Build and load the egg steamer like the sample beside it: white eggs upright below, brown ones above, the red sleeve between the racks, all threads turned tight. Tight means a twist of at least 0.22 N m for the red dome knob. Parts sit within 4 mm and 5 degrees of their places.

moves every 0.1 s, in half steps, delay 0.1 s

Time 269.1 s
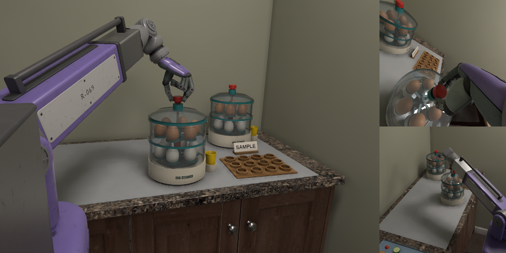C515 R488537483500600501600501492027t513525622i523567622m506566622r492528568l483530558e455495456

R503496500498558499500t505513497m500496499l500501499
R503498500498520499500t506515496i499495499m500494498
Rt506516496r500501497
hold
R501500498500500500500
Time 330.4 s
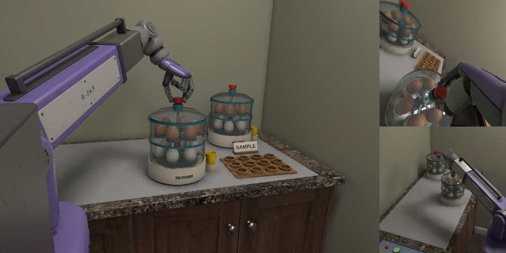C515 R489538484500600499600500506028t510523622i525564622m506567623r493528565l484531556e455496456

Rt501500500i500501500r500501500
Rt501497499i500504500m500504500r500500499
Rt503494499i500510500m500507500r499500503l499501504
Rt504493500i499513501m500510500l499500505
Ri499511501m500509500r499502509l499500509
Rl500500505
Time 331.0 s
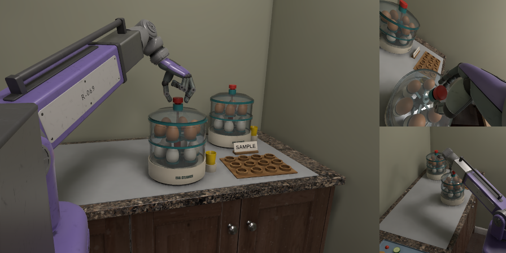C515 R489538484500600499600500506042t513517621i524574623m506574623r492529568l483531559e455496456

Ri500502500r500502506l500501508
R500492497t501500500r500501503
R500474497r500501503l500501505
R498456493500498500500
R494444485500490500500
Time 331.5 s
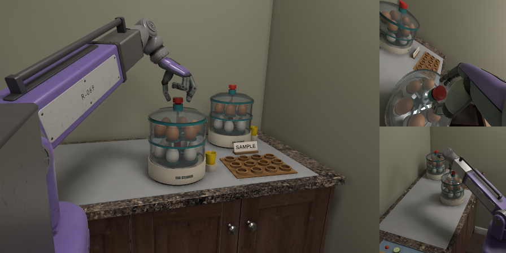C515 R489537484500600499600500506050t515515622i524580623m506580623r492531577l482532569e455495456

R487442470500482500500
R479442451500472500500
R470446437500464500500
R466452429500460500500
R466456429500462500500
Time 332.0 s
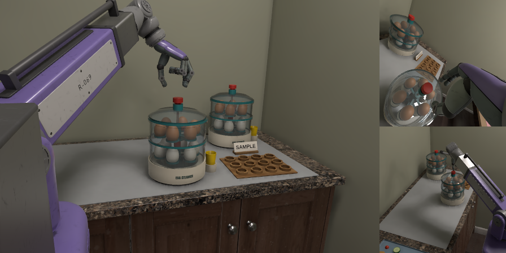C515 R485523476500600500597500523050t515515622i524580623m506580623r492532578l482532570e453484445

R468462433499464502500
R470466440499468502500
R478472450499474502500
R485480463500482500500
R492490481
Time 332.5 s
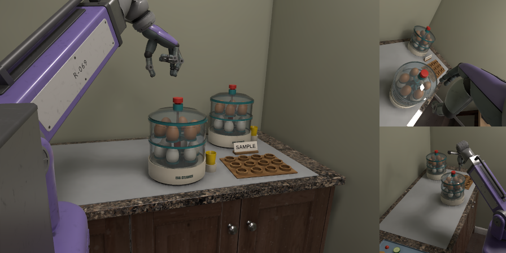C515 R477515461500600500587500549050t515515622i524580623m506580623r492532578l482532570e449478424

hold
hold
hold
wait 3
R502498501
hold
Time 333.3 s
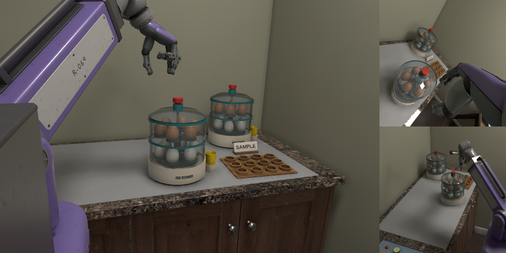C515 R476513459500600500585500552050t515515622i524580623m506580623r492532578l482532570e449478422

hold
hold
hold
hold
hold
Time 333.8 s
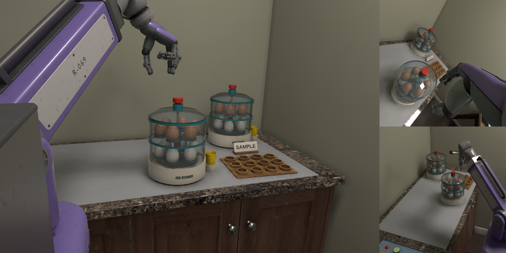C515 R477513459500600500585500552050t515515622i524580623m506580623r492532578l482532570e449477422

hold
hold
hold
hold
hold
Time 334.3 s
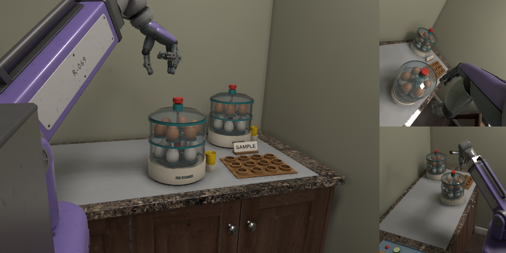C515 R477513459500600500585500552050t515515622i524580623m506580623r492532578l482532570e449477422

done
